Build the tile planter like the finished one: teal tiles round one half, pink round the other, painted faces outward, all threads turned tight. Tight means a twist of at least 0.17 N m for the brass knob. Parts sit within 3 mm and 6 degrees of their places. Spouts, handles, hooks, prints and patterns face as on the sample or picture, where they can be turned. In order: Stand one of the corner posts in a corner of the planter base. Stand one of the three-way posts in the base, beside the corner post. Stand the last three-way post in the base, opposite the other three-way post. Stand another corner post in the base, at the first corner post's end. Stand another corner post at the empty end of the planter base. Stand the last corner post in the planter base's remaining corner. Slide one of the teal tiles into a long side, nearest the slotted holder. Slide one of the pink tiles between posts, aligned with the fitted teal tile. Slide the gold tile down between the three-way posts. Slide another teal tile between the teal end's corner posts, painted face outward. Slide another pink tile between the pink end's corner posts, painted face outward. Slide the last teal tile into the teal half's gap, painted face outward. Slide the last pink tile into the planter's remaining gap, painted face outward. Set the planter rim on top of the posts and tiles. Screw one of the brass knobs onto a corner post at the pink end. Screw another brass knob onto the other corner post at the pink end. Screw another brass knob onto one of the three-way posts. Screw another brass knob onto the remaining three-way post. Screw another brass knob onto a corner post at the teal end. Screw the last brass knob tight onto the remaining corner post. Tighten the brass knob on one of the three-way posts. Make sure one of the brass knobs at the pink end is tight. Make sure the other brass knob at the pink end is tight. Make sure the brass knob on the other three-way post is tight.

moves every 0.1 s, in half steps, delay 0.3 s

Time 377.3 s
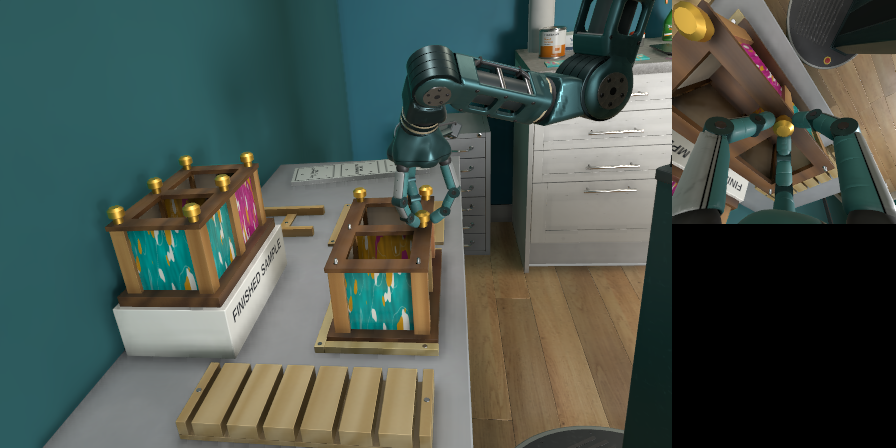C524 R524588457500600500522500403024t500479650i518510650m484509651e590544459

R502500502500382502500t500500501i498499500m502499500
R500500502500398502500t500509496i487493494m513492493
R500500502500476502500t500520491i476486486m524486485
R502500500500560500500t500519490i475486484m525485482
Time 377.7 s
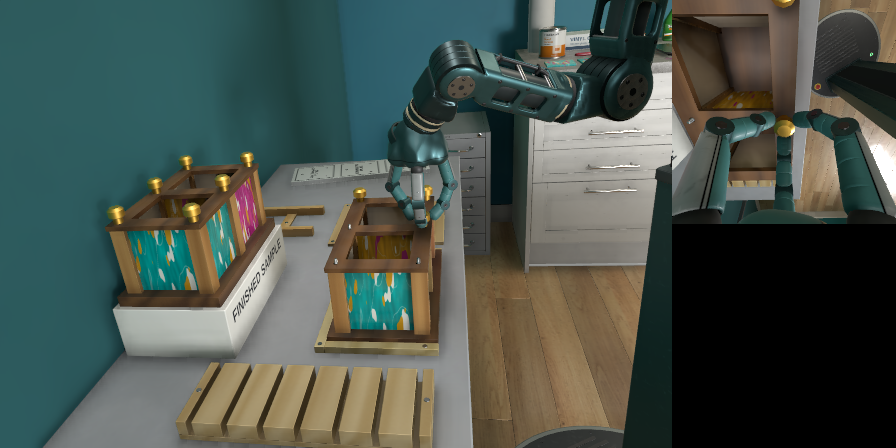C524 R525588457501600500581499442025t500478651i518511651m484509651e600546463

R500500500500608500500t500515493i479488488m522487486
R500500500500618500500t500511495i484491491m517490490
R500498500500618500500t500504498i494497497m506497497
R500498502502602500500t500499500i501500500m499500500
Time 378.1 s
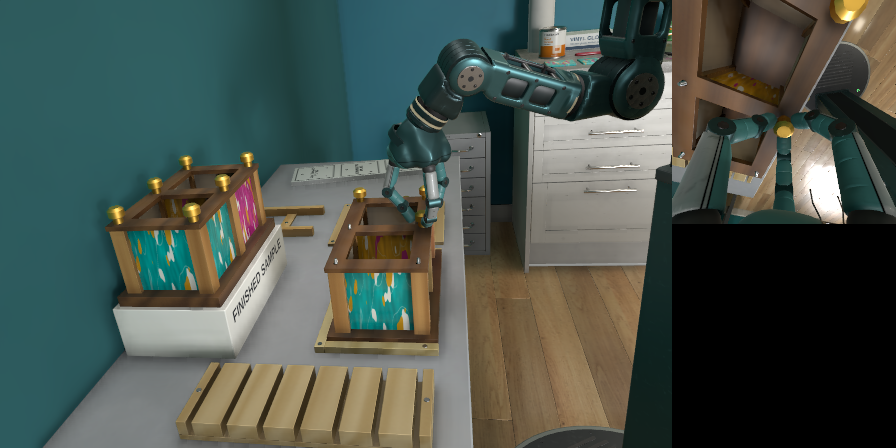C524 R525589457501600500592499461019t500481650i516509650m486508651e603547464

R500500500502526500500t500499500m499501500
R502500500500440498500
R502500500498392498500
R502500502500382500500t500496502i503502502m498501501
